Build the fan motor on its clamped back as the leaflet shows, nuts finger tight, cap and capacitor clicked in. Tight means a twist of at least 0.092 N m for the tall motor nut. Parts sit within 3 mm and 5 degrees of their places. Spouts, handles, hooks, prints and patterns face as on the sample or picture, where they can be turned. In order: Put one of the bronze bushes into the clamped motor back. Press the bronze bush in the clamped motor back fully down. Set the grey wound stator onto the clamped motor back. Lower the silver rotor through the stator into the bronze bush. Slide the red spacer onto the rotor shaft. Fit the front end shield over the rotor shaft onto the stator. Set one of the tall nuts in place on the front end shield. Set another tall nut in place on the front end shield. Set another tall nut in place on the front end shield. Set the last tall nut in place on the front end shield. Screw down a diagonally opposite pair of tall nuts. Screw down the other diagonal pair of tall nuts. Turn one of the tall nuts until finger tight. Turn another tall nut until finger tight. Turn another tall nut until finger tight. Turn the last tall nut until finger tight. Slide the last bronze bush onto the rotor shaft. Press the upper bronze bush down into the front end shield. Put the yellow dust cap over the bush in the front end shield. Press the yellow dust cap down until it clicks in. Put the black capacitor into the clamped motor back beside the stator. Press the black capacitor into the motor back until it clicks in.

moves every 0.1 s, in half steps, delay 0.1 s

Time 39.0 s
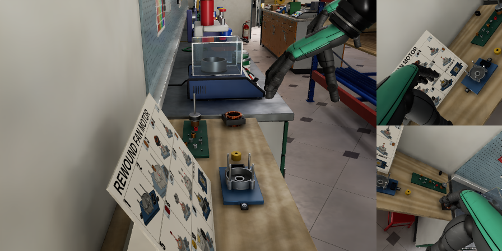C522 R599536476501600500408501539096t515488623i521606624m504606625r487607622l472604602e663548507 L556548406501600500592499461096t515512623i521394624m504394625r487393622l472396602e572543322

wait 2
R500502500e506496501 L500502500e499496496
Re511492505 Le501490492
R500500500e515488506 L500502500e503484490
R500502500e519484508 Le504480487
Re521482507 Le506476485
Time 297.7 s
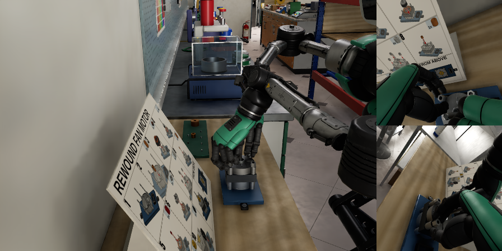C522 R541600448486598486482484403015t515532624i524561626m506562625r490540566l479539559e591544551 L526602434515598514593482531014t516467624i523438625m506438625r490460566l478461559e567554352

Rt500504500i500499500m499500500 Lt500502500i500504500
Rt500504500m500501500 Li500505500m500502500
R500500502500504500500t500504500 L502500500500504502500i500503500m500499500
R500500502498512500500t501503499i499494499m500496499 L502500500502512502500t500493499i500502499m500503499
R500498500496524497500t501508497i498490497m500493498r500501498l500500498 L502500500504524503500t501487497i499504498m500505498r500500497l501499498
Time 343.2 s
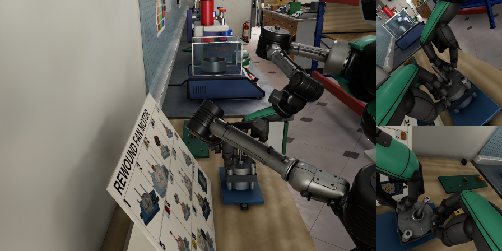C522 R542601447485598485428499569006t515537624i524558626m506558626r490541556l478541551e569541520 L526602433515598515477519405006t515463623i524443625m506442624r490459560l478459553e571572349

R500500500509434509500t500497500i499502500m500503500 L502500500489434489500t500507501i500494500m500494501r500500502
R500500502514408512500t500495500i499505500m500506500r500500502l501500501 L502502500486408486500t500503500i500498500m500498500r500500502l500500502
R502498502516402514500l500500503 L502498500486400488500r500500502
R502498504516404514500i500503500m500503499r500499506l500499503 L502496502486404488500t500499500m500501500r500500502
R501500504514406512500r500499504l500499503e565510580 L502496502488406485500l500500502e508462483
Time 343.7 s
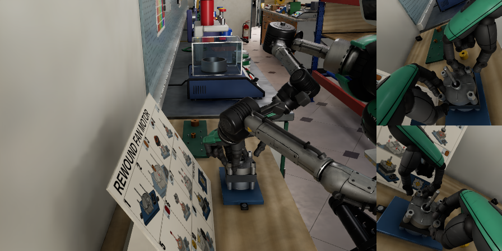C522 R542601447486598486401486505017t515532624i523563626m506564626r490541559l478541554e577540535 L526602433514598514546506412019t515470624i524436625m506436625r490459564l478460557e577569338

R499500504514406512500m500499500 L500498502488406485500
R498500502514412512500r500500502l501500502 L500498502488410487500r500501501
R498500502511420511500r500500502e538496531 L498498502489418489500l501501501e486490514
R498500502511426509500r500500502l500500502 L498500502489424489500e469480540
R496498502509430509500r500500502l500500502 L498500502488430487500
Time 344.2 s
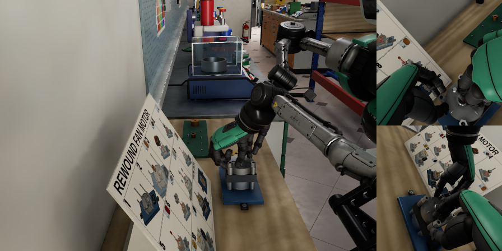C522 R542601448486598487431481431017t515531624i523563626m506564626r490540564l478540557e591542550 L526601434513598515596491472018t515470624i524436625m506437625r490460566l478461560e576562339

R498500502509436507500r500500502 L498502502489434489500
R496496497509440509500t500499500m501502500 L498496500491438491500
R497498494509442507500l501499501e483534496 L500498500491442491500
R500498498504460503500 L500498500493462493500
R500500502500484502500 L500500502
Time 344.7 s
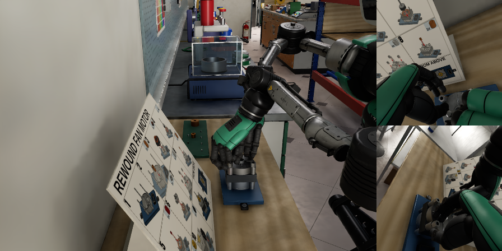C522 R541600448486598486479484404018t515530624i523563626m507564625r490540566l479539559e591542551 L526601434514598514594483529018t515470624i524436625m506437625r490460566l479461560e568558351

hold
hold
hold
hold
Lt500496500i500504500m500505500
hold
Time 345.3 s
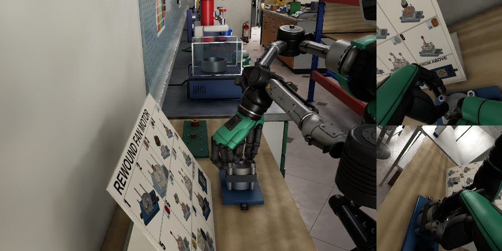C522 R541600448485598486482483403018t514530624i523563626m507564625r490540566l479539559e591545551 L526601434514598514593482531018t515470624i524436625m506437625r490460566l479461560e567558353

L502500500502502500500t500496500i500504500m500505500
Lt500496500i500504500m500505500
L500500500500502500500i500504500m500501500
L500500500500502502500t500498500i500504500
L502500502500508502500t500501500i500505500m500499499
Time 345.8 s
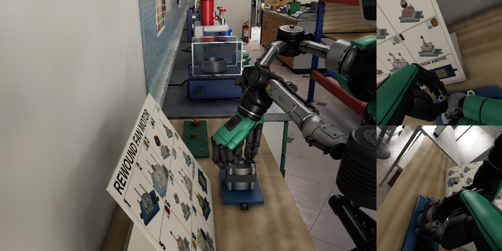C522 R541600448485598486482483403018t514530624i523563626m507564625r490540566l479539559e591545551 L526602434515598514594482530008t515465624i524442625m507442626r490460566l479461560e567558352

L502500500502522504500i500505500e510496483
L500500500509556507500i499505500
L502500498514590512500t500495499i499501499m500503499
L503500496516604516500t501490497i499502498m499505498r500499498l500499498
L503498496516606516500t501485495i498505497m499507497r500500497l501500497e543520442
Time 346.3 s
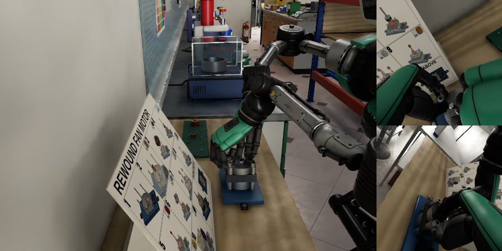C522 R541601448486598486482483403018t514530624i523563626m507564625r490540566l479539559e591544551 L526602434515598514599486490007t515466624i524446626m507441625r490460566l479461560e572560344

L501498496516602516500t500488496i498507497
L498498496516598516500m500507497r500500497l501500497
L498498496516596514500r500500497
L496498497516596514500m500507497l500500498
R500500500 L496498497516598514500t498491497r500500497l500500498
